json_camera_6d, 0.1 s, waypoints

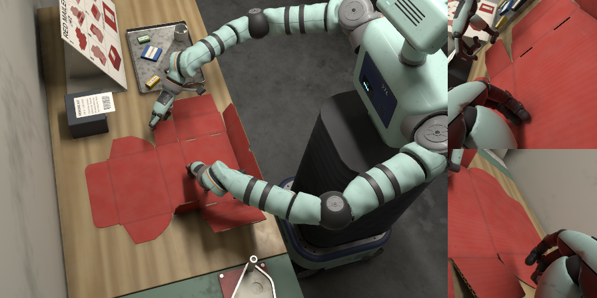R -196 -73 1425, -20 67 72, -53 54 -65, 29, tips 10 10 91, 13 67 91, 5 37 62. L -69 95 1358, -6 53 84, 60 69 -40, 44, tips 12 -8 104, 17 -62 104, 4 -66 104. Base. Camera 1216, 6 -53 -85
{"right": {"position": [-0.196, -0.073, 1.425], "rotation": [0.820, 0.516, -0.247, -0.534, 0.537, -0.653], "gripper": 0.029, "thumb": [0.010, 0.010, 0.091], "index": [0.013, 0.067, 0.091], "middle": [0.005, 0.037, 0.062]}, "left": {"position": [-0.069, 0.095, 1.358], "rotation": [0.797, -0.481, 0.365, 0.600, 0.695, -0.396], "gripper": 0.044, "thumb": [0.012, -0.008, 0.104], "index": [0.017, -0.062, 0.104], "middle": [0.004, -0.066, 0.104]}, "base": [0.000, 0.000, 0.000]}

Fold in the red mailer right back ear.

{"right": {"position": [-0.189, -0.058, 1.396], "rotation": [0.817, 0.516, -0.257, -0.540, 0.532, -0.652], "gripper": 0.026, "thumb": [0.022, 0.012, 0.089], "index": [0.013, 0.068, 0.092], "middle": [0.005, 0.037, 0.062]}, "left": {"position": [-0.070, 0.105, 1.371], "rotation": [0.795, -0.487, 0.362, 0.604, 0.695, -0.390], "gripper": 0.047, "thumb": [0.012, -0.010, 0.104], "index": [0.018, -0.069, 0.105], "middle": [0.004, -0.070, 0.106]}, "base": [0.000, 0.000, 0.000]}
